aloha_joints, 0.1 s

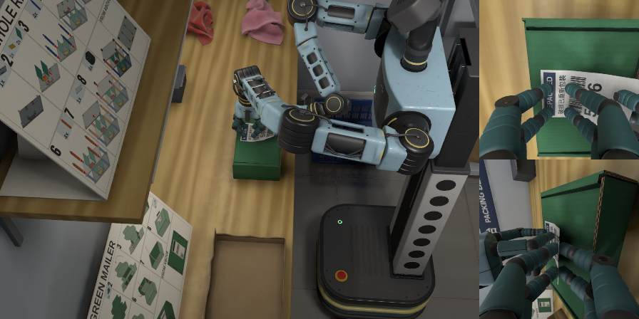R joints 98 13 -123 133 -154 98 131, 414 -38 901, 85 0 -53, -53 0 -85, 0, tips 19 -7 130, 19 6 130, -19 5 131, -19 -7 131. L joints 100 2 -111 72 106 -74 66, 490 -37 888, 0 0 -100, -100 0 0, 14, tips 19 15 131, 19 -15 131, -19 -15 131, -19 15 130. Torso joints 659. Base. Camera 372 1148 2235, 8 -62 -78, -100 -9 -3
[1.746, 0.042, -1.936, 1.263, 1.852, -1.287, 1.149, 0.13, 0.019, 0.015, 0.131, 0.019, -0.015, 0.131, -0.019, -0.015, 0.131, -0.019, 0.015, 0.130, 1.707, 0.234, -2.155, 2.324, -2.684, 1.716, 2.280, 0.00, 0.019, -0.007, 0.130, 0.019, 0.006, 0.130, -0.019, 0.005, 0.131, -0.019, -0.007, 0.131, 0.659, 0.000, 0.000, 0.000]

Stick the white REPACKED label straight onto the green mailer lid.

[1.735, 0.038, -1.943, 1.258, 1.849, -1.280, 1.146, 0.16, 0.019, 0.016, 0.131, 0.019, -0.017, 0.132, -0.019, -0.016, 0.131, -0.019, 0.019, 0.132, 1.709, 0.236, -2.153, 2.326, -2.682, 1.715, 2.279, 0.00, 0.019, -0.010, 0.130, 0.019, 0.009, 0.130, -0.019, 0.008, 0.131, -0.019, -0.010, 0.131, 0.658, 0.000, 0.000, 0.000]
